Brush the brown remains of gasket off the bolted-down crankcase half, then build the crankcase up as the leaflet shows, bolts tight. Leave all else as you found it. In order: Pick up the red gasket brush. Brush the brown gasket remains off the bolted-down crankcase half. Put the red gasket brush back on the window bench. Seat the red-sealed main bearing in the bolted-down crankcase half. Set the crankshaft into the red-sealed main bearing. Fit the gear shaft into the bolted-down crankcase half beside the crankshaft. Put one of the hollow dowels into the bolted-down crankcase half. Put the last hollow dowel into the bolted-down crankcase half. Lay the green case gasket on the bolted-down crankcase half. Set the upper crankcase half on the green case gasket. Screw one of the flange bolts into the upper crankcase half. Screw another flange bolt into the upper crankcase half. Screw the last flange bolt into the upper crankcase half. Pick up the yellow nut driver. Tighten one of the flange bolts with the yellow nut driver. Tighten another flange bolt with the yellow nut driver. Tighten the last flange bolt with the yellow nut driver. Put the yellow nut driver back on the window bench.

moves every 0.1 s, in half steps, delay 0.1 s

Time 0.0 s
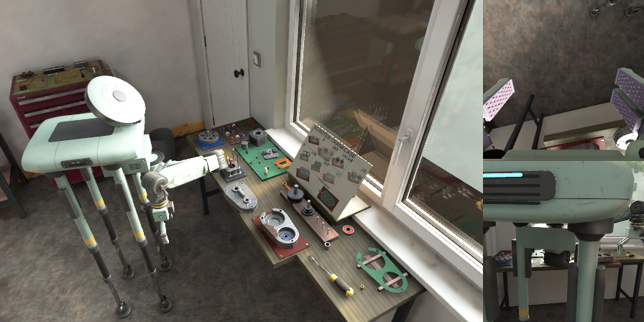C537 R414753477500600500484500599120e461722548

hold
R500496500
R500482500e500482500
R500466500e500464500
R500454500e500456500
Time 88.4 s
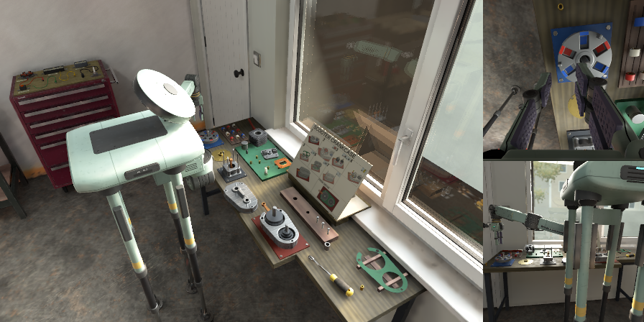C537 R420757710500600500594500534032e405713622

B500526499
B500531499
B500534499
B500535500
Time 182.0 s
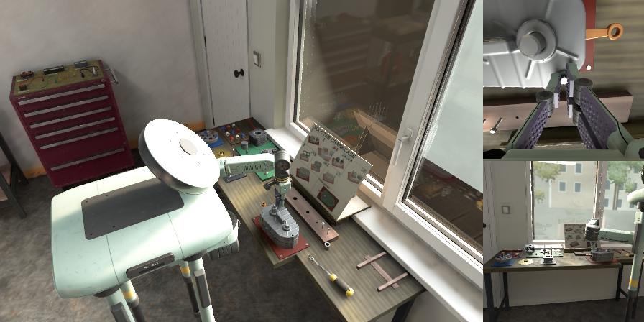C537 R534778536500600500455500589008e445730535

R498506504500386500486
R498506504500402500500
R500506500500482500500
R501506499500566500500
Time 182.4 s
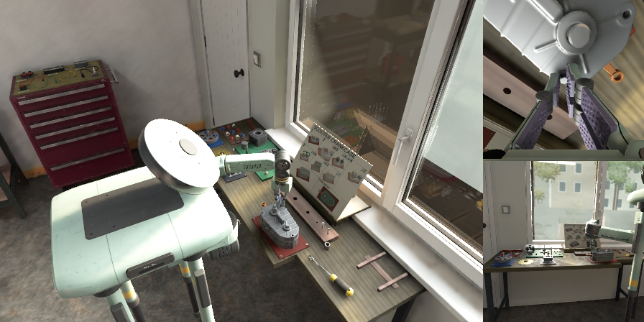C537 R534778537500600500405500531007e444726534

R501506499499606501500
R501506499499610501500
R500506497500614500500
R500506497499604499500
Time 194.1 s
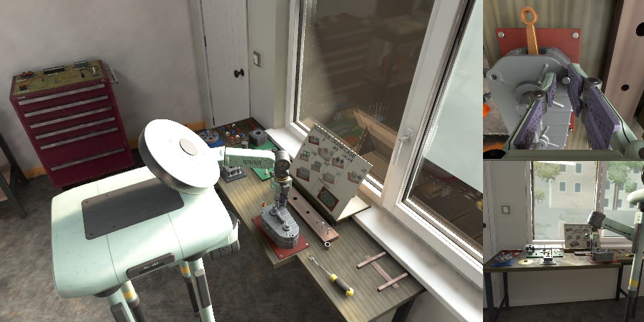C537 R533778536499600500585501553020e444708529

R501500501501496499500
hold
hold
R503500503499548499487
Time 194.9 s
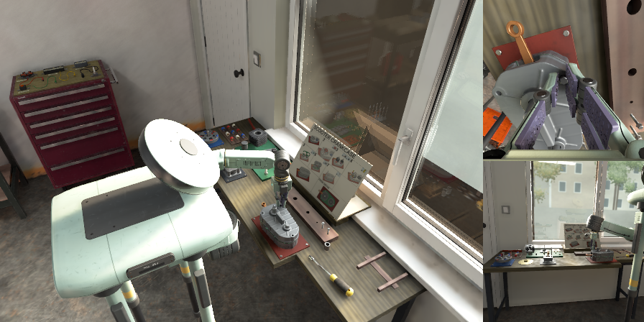C537 R534778537500600499600500509010e443714531

R501502504500614500500
R503502503500614500500
R503502503501616499500
R503502503501616499500
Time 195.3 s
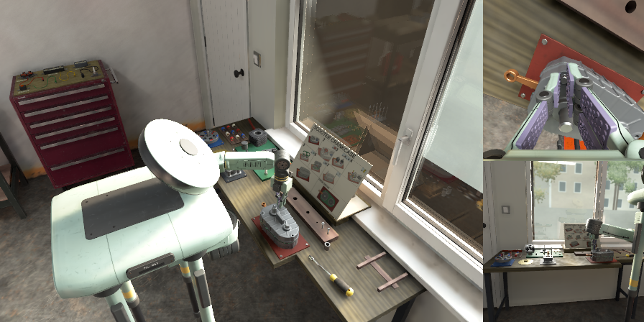C537 R534778537500600499572500431008e444720533

R503502503501612499500
R503502503500614497500
R503502503501614499500
R503502503501612499500
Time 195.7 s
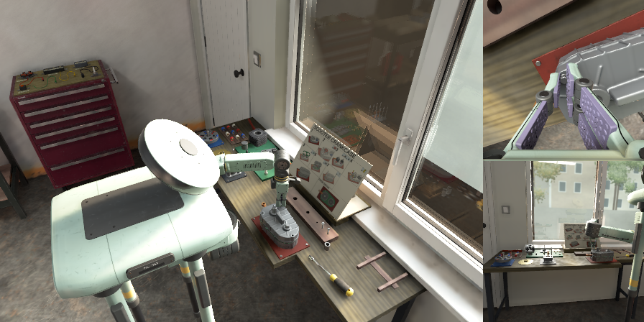C537 R534778537500600499493499400008e444725534

R503502503500614500500
R503502503501614499500
R504502502501614499500e504528504
R504502502501614499500
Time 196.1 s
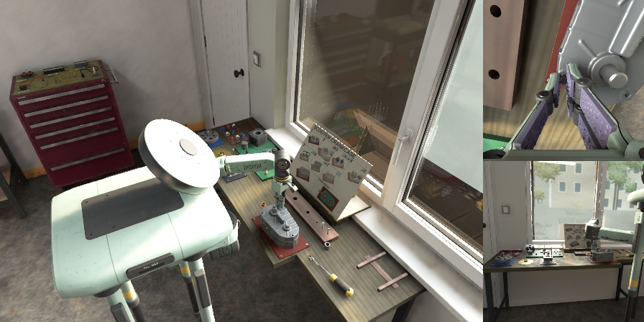C537 R534778537500600499420500440008e445729534

R503502500501616499500e499490499
R503502500501616499500e497480497
R501502501501612499500
R501502501501612499500
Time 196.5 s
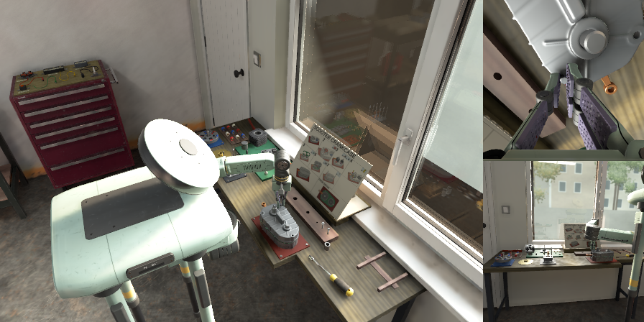C537 R534778537500600500403500522008e445729535

R501502501501614499500
R501502501501616499500
R501502501501608499500
R501502501501566499500
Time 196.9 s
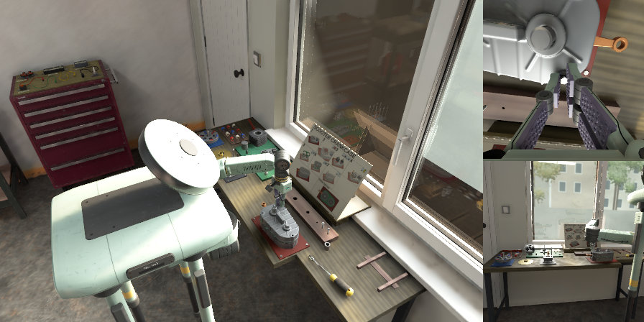C537 R534778537500600500454501589008e445733535

R501500501500524500528
hold
R501500501501500499500
R501500501
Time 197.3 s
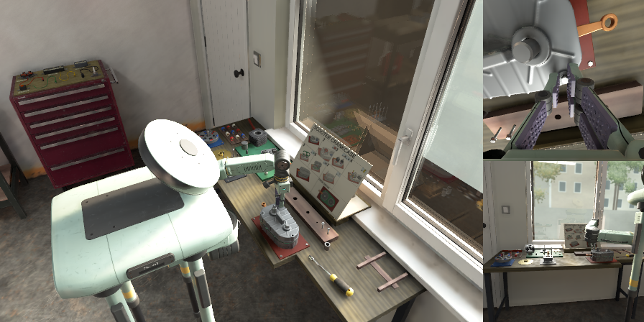C537 R534778537500600499481501598014e445733535

hold
hold
hold
R497498500500450500482
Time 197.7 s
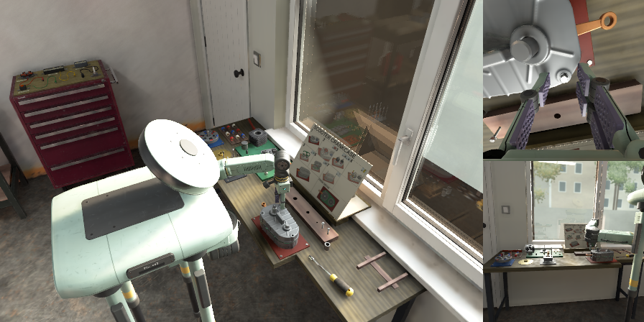C537 R534778537501600500481500598036e445733535

R497498500499402501500
R500498500499388501500
R500500500501386501500
R500500500500386500500
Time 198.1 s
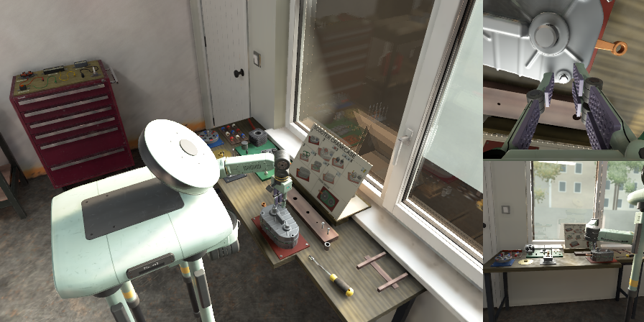C537 R534777537500600500430500572021e445731535

R501500501500382500500
R501500501500384500500
R500500500500384500500
R499498501500384500500
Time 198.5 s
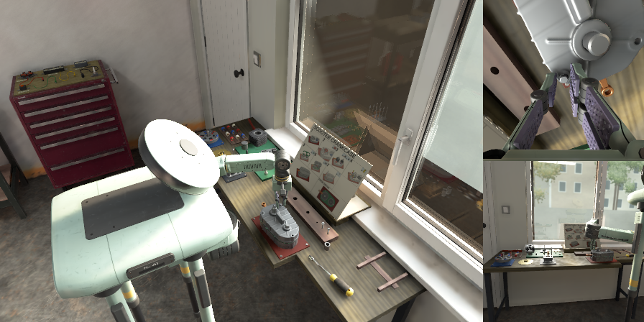C537 R534778537500600500400500492018e445726534

R499500501500384500500
R499500501500384500500
R499500501500382500500
R499500501500384500500
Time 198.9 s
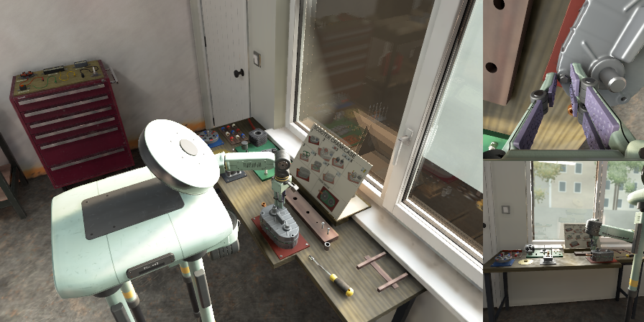C537 R534777537500600500442500419018e444721533

R499500499500386500500e497478494
R499500499500386500500
R500500500500384500500
R500500500500386500500
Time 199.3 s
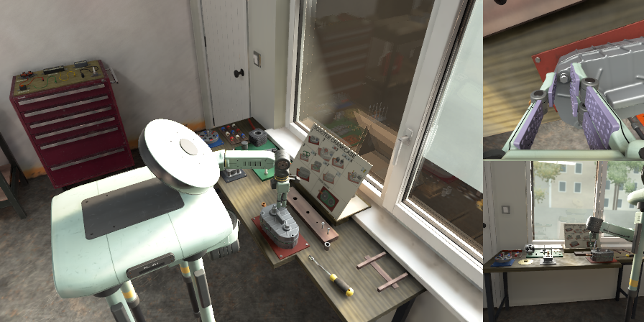C537 R534777537500600500526500403018e444715532

R500498500500382500500
R499500499500386500500e499486496
R499500499500384500500e499504501
R499500499500384500500
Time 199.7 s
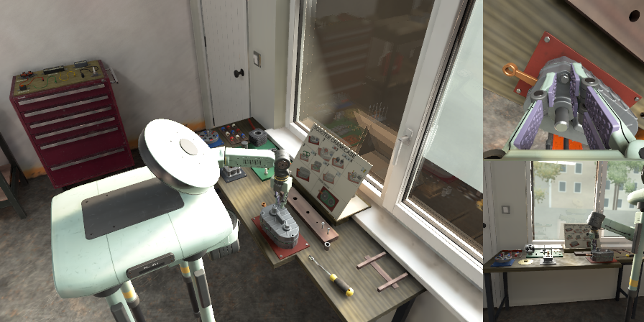C537 R534777537500600500591500458018e444709530

R499500499501384501500e500502500
R501500499501386501500e500508503
R503500500500382500500
R501500499500386500500e502484496
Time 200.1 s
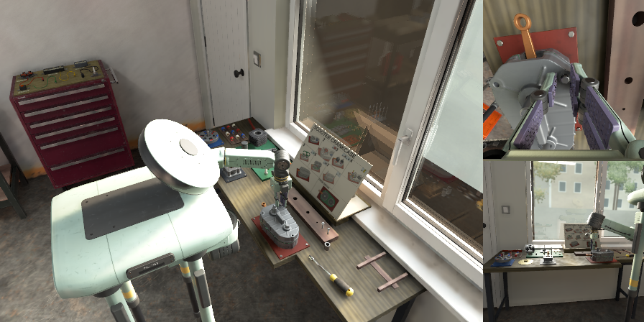C537 R534778537500600500590500543018e444710530

R501498499500392500500e500500500
R500500500500432500500
R500500500500476500500
R500500500
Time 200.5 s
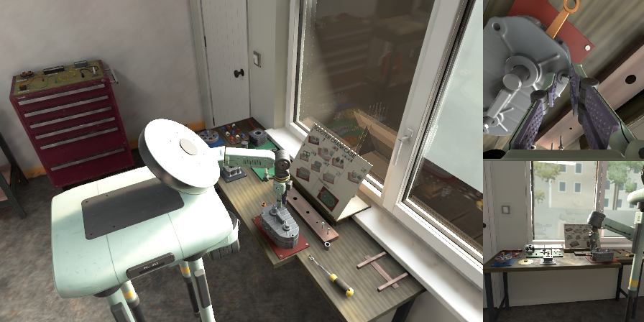C537 R534777537500600500539500592018e444708529

hold
R500502500500508500491
R500502500500550500500
R499502501500594500500e495532510
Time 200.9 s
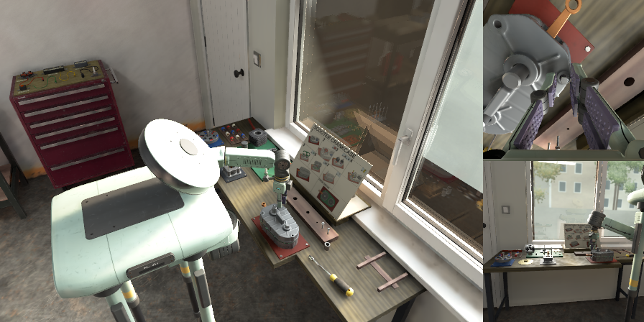C537 R534778537500600500540500592018e444708529

R500500503500614500500
R499500501500618500497
R499500501500618500500
R499500501500616500500
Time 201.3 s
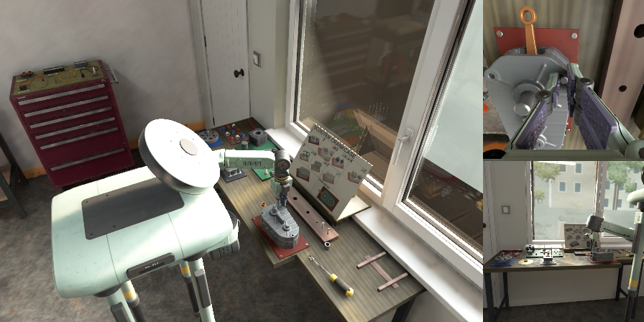C537 R534778537500600500593500536009e443715531

R499500501500618500500e500536508
R499500501500620500500
R499500501500620500500
R499500501500618500500
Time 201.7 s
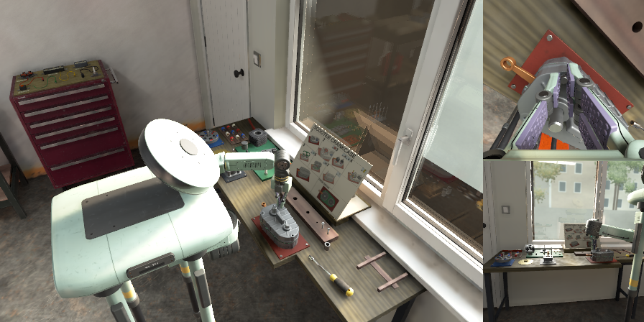C537 R534778537500600500586500450009e444722533

R499500501500618500500
R499500501500616500500
R499500501500616500500
R499500501500620500500
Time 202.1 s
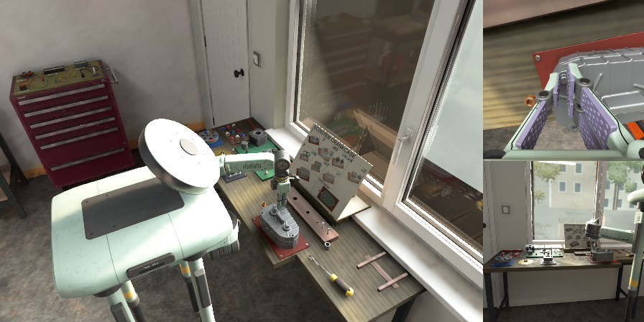C537 R534778537500600500515500401009e444726534

R499500501500618500500
R501500501500620500500
R501500501500620500500e500496500
R501500501500618500500e499486499
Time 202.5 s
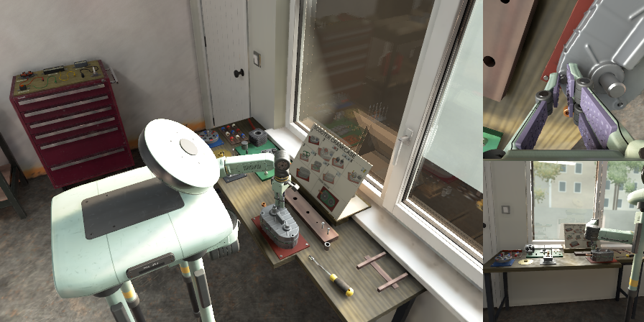C537 R534778537500600500432500426009e445730535

R500500500500618500500
R500500500501618499500
R500500500501620499500
R500500500500620500500e500496500
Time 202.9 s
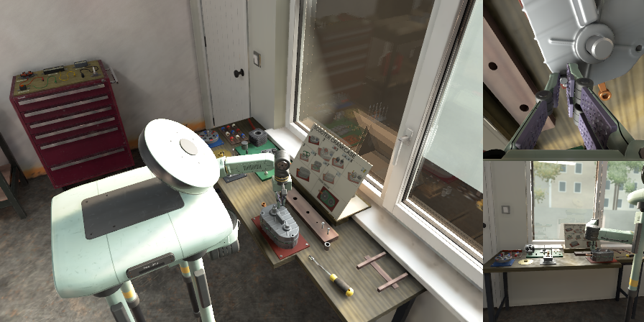C537 R534778537500600500400500506009e445730535

R500500500500618500500e497478497
R500500500501602499500
R501500501500520500500
R501500501500432500509
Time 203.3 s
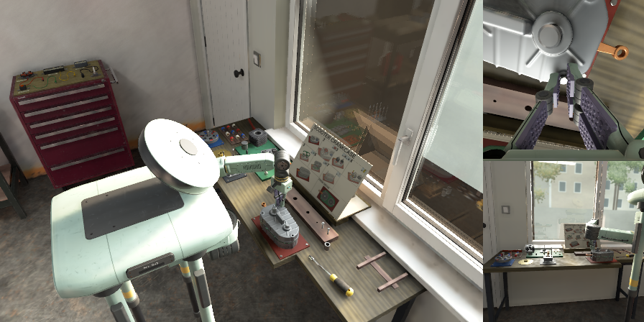C537 R534778537500600500439500579009e444729534

R501500501501388501500
R501500501500380500500
R501500501500380500500
R499500501500382500500
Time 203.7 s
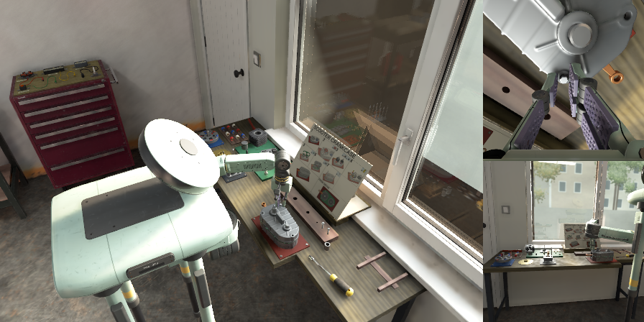C537 R534778537500600500403500525018e444725534

R499500501500384500500
R500500500500384500500
R500500500500382500500
R499500501500384500500
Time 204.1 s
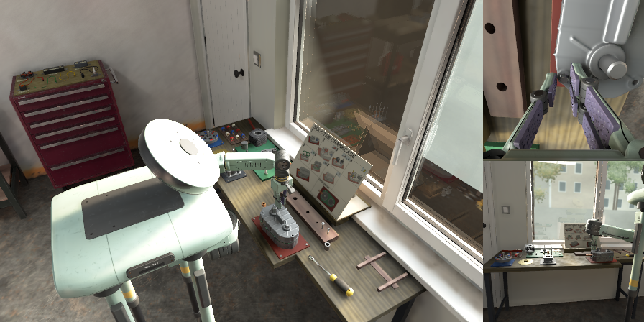C537 R534778537500600500420500440018e444720533

R499500501500382500500
R499500501500382500500
R499500501500384500500
R499500499500382500500
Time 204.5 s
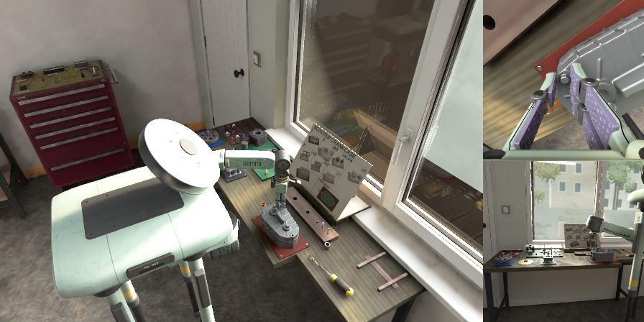C537 R534778537500600500495500400018e444714531

R499500499500382500500e500476492
R499498499500382500500e497502500
R500500500500382500500
R500500500500382500500e500500500
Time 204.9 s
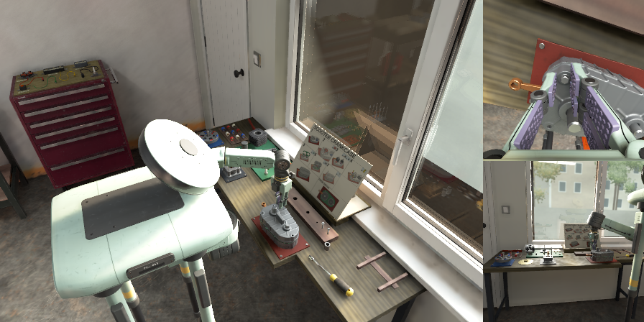C537 R534778537500600500575500434018e444710530

R500500497500386500500e499506501
R500500497500384500500e499496499
R500500500500384500500e499506501
R500500500500384500500e500502500
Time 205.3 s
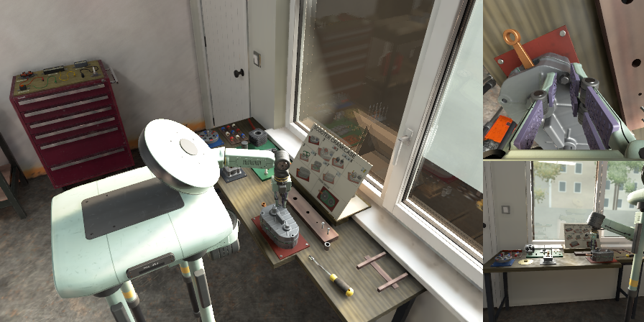C537 R534778537500600500599500517018e444709530

R501500499500384500500
R501500499500390500500
R500500500500432500500
R500500500500476500500
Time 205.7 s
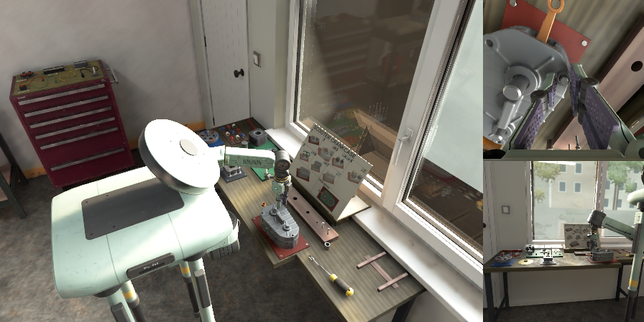C537 R534778537500600500552500586018e444706528

hold
hold
R500498500500550500490e497522508
R500498500500600500500
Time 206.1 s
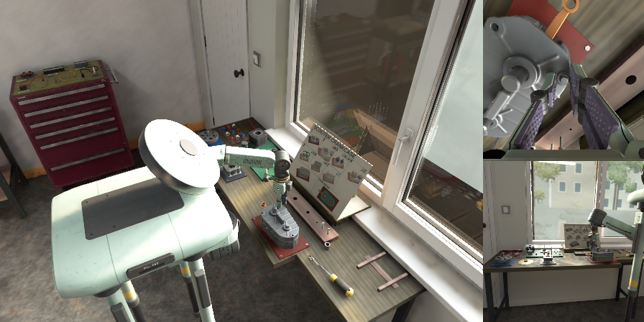C537 R534778537500600500542500591018e444705528

R499498501500620500500
R499500501500618500500
R499500501500620500500
R499500501500618500500
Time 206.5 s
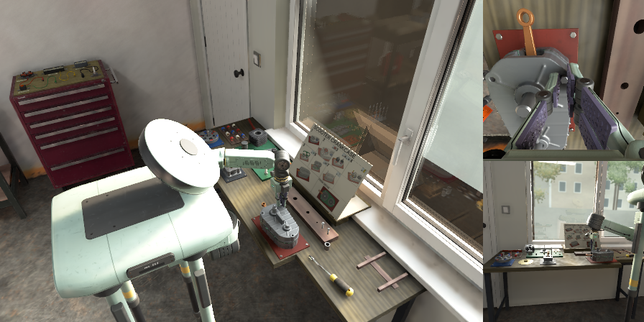C537 R534778537500600500595500532009e443712531

R499500501500616500500
R500500503500618500500e502534509
R501500501500620500500
R501500501500620500500
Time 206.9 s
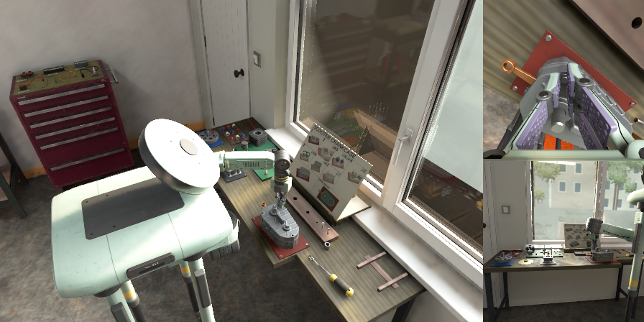C537 R534778537500600500584500446008e443719532

R501500501500618500500
R501500501500618500500
R501500501500618500500
R501500501500618500500
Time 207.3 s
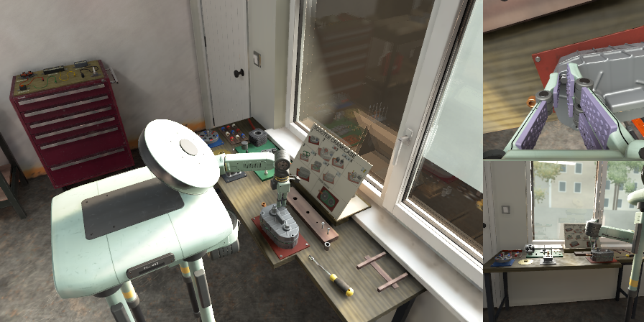C537 R534778537500600500510500400008e444724534

R501500501500618500500
R500500500500618500500
R500500500499618499500
R500500500500620500500
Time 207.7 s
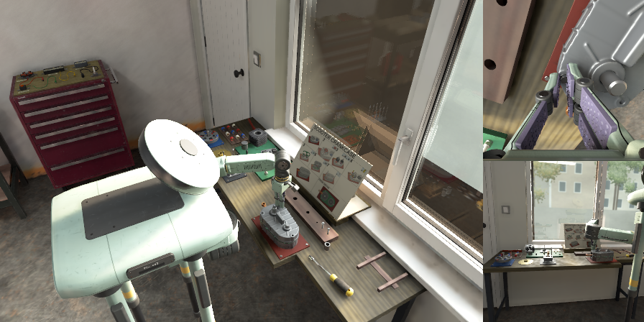C537 R534778537500600500429500429008e445728534

R500500500500616500500e499488499
R500500500500616500500
R500500500500618500500
R500500500500620500500
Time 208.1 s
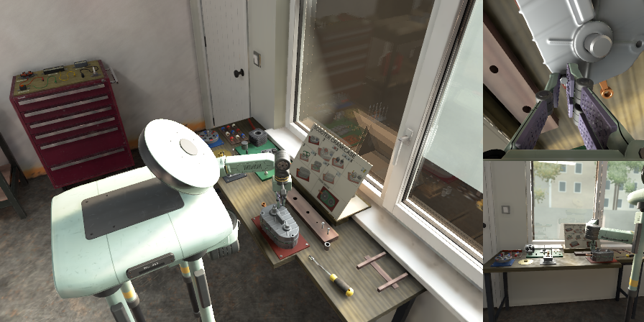C537 R534778537500600500401500511008e445729534

R500500500500616500500
R500500500500604500500
R500498500500520500500e493468495
R501498501500430500511
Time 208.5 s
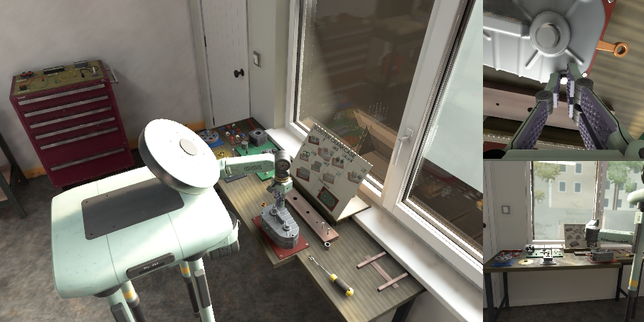C537 R534778537500600500444500583008e445732535

R501498501500390500500e497462494
R501498501500380500500
R500500500500382500500
R499500501500382500500
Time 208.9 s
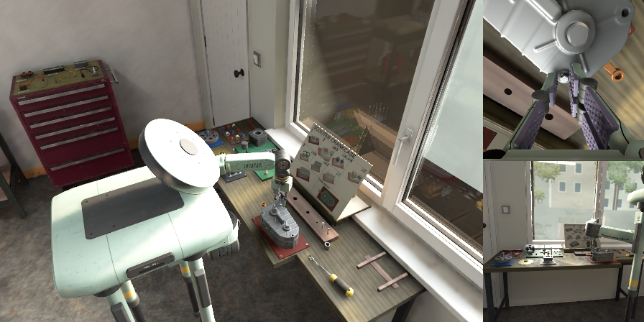C537 R534778537500600499404500529019e444724534

R499500501500384500500
R500500503501382501500
R500500500500384500500
R500498500500384500500
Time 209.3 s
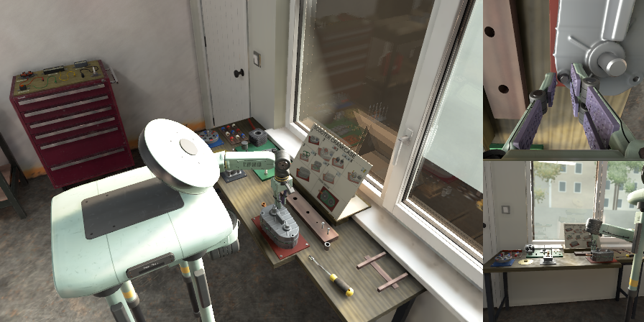C537 R534778537500600500417500444019e444718532

R499500501500382500500
R499500501500382500500
R497500500500382500500
R497500500500380500500e499490496
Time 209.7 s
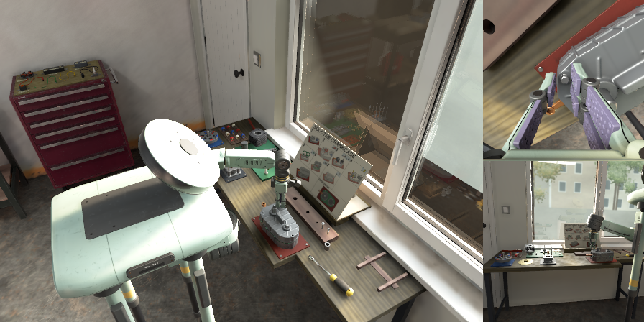C537 R534778537500600500491500400019e444712531

R499500499500382500500e499498499
R500500500500384500500e500494497
R499500499500384500500e499504501
R499500499500382500500
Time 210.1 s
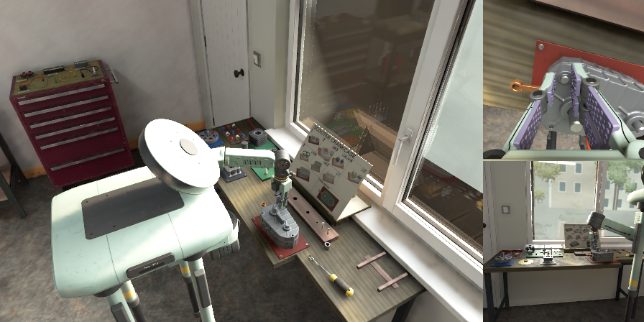C537 R534778537500600500572500430019e444709530

R501500499500382500500e500500500
R501500499501382501500e501504501
R501500499500382500500e501496499
R499498499500384500500e497502500
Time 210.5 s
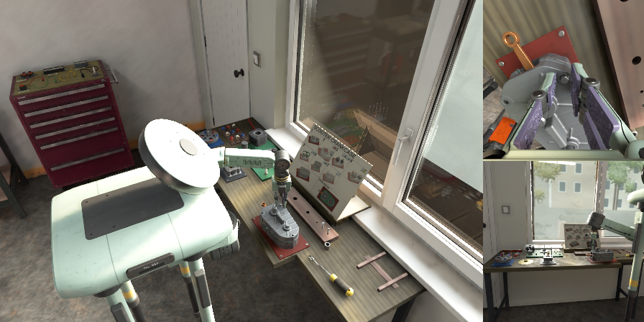C537 R534778537500600500599500513019e444709530

R499500499500382500500
R501502499500390500500e503482494
R501500499500432500500
R500500500
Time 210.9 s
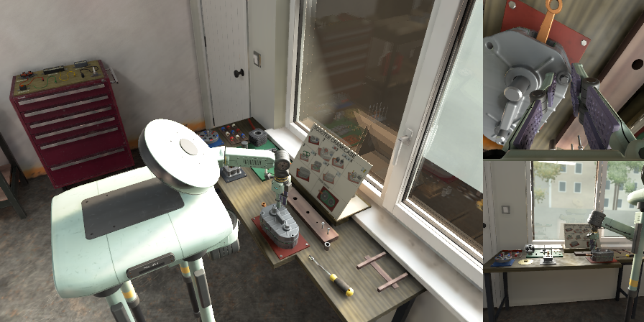C537 R534778537500600500554500584019e444707529

hold
R500500500500500500500
hold
hold
R500500500500550500489
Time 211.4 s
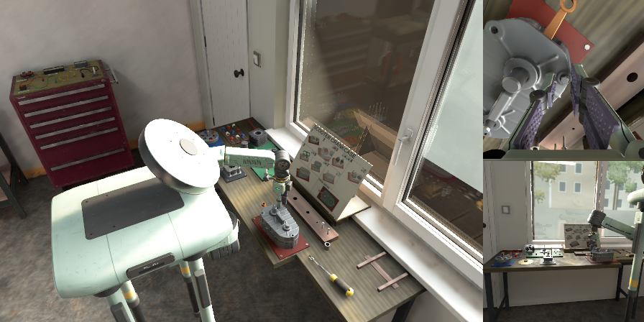C537 R534778537500600500545500589019e444706529

R500500500500600500500
R499502501500618500500
R500500503500616500500
R499500501500618500500
